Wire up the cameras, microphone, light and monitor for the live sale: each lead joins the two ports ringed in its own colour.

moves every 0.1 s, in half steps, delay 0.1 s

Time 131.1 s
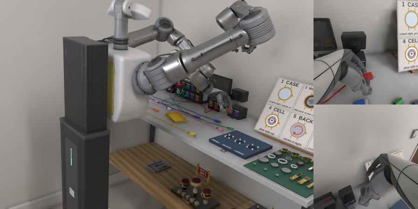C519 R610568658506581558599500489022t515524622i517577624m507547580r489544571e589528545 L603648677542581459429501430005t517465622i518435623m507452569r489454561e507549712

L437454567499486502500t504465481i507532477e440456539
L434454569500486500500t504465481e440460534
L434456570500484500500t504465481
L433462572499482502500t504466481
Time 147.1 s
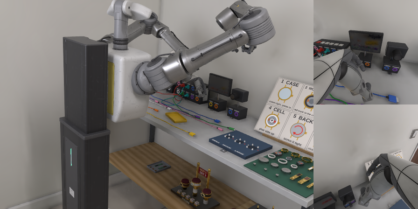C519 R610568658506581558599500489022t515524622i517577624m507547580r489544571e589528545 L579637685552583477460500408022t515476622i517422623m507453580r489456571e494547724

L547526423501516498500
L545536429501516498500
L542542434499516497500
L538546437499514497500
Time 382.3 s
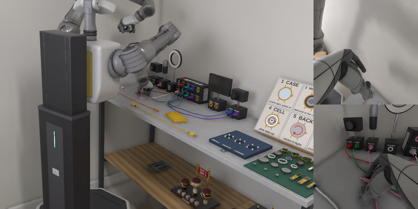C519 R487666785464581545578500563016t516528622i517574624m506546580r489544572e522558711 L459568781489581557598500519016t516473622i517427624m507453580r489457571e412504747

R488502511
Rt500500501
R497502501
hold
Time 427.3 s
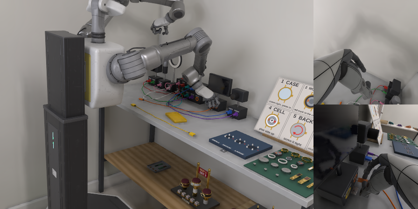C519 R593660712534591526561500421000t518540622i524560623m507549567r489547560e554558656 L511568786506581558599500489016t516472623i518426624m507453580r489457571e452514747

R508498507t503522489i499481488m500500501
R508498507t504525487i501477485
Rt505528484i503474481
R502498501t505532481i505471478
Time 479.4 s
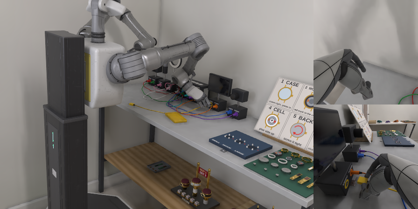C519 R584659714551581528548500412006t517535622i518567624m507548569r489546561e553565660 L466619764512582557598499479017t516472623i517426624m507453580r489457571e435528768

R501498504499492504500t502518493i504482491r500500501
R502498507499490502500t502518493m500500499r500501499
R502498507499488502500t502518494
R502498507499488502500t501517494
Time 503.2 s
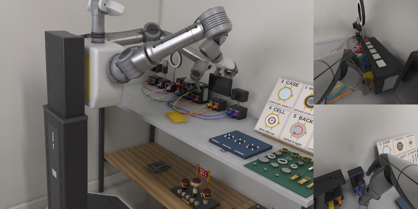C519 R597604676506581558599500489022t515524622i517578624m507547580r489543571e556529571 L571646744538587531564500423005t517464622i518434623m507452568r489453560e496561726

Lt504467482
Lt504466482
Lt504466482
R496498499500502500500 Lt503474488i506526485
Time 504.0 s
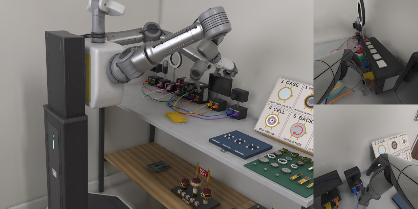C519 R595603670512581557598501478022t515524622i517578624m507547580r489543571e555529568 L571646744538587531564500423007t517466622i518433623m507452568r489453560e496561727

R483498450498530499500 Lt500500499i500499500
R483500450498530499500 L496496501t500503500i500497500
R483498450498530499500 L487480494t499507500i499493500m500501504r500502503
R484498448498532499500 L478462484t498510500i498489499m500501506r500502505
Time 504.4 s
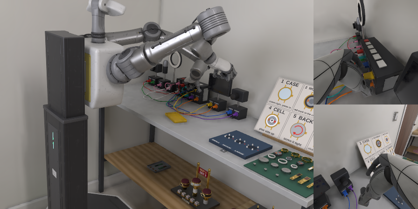C519 R593604659524581553591500458022t515524622i517578624m507547580r489543571e553529565 L570645744538588531564500423012t517469622i518429623m507452569r489453560e496560727

R482498447500532500500e494492500 L469450475501502498500i499493500m500500506r500501506
R482498447500530500500 L462450468t499504500m500500507r500501506
R483496450498530499500 L453460459503506497500m500500506r500501506
R485498451497530501500 L446470448504510495500r500502505
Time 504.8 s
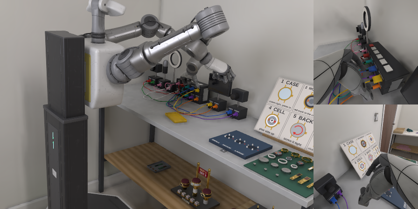C519 R590603648536581547579500439022t515524622i517578624m507547580r489543571e552528563 L563635737540586531562499421023t515476622i517422623m507453578r489456568e492548728

R487498458497526501500 L442476440504512495500r500501503
R488498466498520499500e508514496 L439480437504512495500m500500501
R491498482498512499500e511514499 L438482434506512496500
R496500494 L441482438504512495500
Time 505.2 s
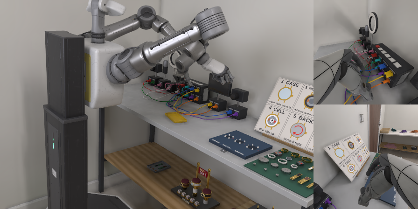C519 R589603640542581540570500428022t515524622i517578624m507547580r489543571e552530561 L550631724547583530554500416023t515476622i517422623m507453580r489457571e488537725

L450484447504510495500
L460488461503508497500
L476494477
hold
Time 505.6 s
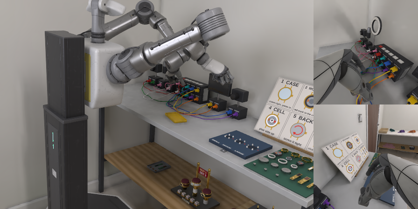C519 R589603640542581540569500428022t515524622i517578624m507547580r489543571e553530562 L543628715551581529549500413023t515476622i517422623m507453580r489457571e487532722

hold
hold
hold
hold
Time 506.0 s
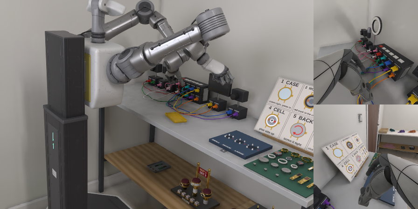C519 R589604641542582540569500428022t515524622i517578624m507547580r489543571e553530562 L543628715551581529549500413023t515476622i517422623m507453580r489457571e487532722

hold
hold
hold
hold
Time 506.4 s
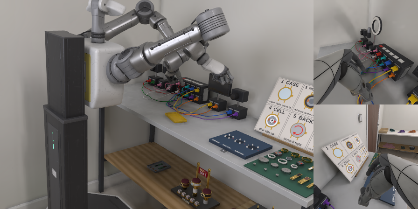C519 R589603640542582540569500428022t515524622i517578624m507547580r489543571e553530562 L543628715550581529549500413023t515476622i517422623m507453580r489457571e487532722

hold
hold
hold
hold
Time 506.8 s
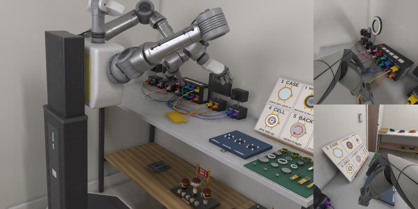C519 R589603640542582540569500428022t515524622i517578624m507547580r489543571e553530562 L543628715550581529549500413023t515476622i517422623m507453580r489457571e487532722

done
